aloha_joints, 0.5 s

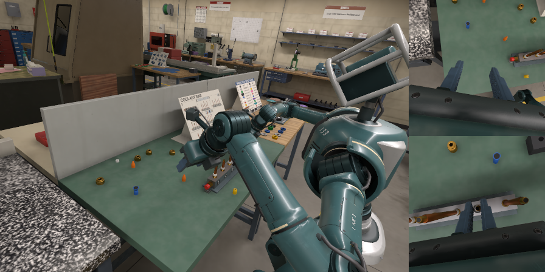R joints 85 31 -81 121 -121 96 85, 454 -76 137, 51 0 -86, 1 -100 0, 15. L joints 140 99 -108 119 -83 83 3, 399 409 265, 58 -21 -79, -34 -94 0, 50. Torso joints 374. Base. Camera 116 829 586, 46 -78 -42, -83 -54 10
[2.439, 1.727, -1.884, 2.075, -1.443, 1.444, 0.058, 0.45, 1.479, 0.548, -1.418, 2.113, -2.120, 1.674, 1.487, 0.14, 0.374, 0.000, 0.000, 0.000]

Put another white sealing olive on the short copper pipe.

[2.439, 1.727, -1.884, 2.075, -1.443, 1.444, 0.058, 0.45, 1.453, 0.551, -1.439, 2.115, -2.156, 1.655, 1.493, 0.00, 0.374, 0.000, 0.000, 0.000]
